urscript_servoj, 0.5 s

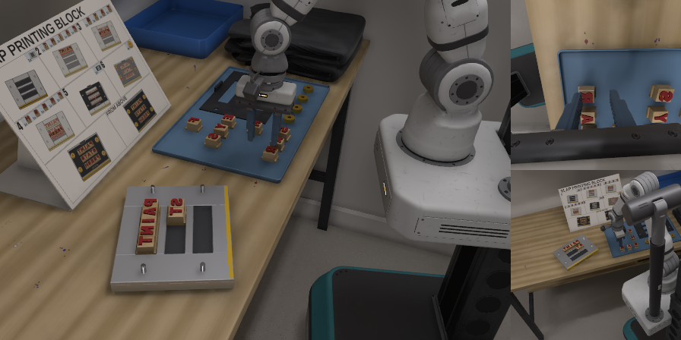R joints -9 15 132 1 32 109, 428 58 64, 0 1 -100, 98 -19 0, 38. Torso joints 434. Camera 397 988 655, 4 -81 -59, -100 -8 5
servoj([-0.1526, 0.2661, 2.3121, 0.0131, 0.5588, 1.8996])
rq_move(167)
set_torso([0.434])

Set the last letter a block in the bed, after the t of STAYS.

servoj([-0.0238, 0.2472, 2.4176, -0.0052, 0.4769, 1.8614])
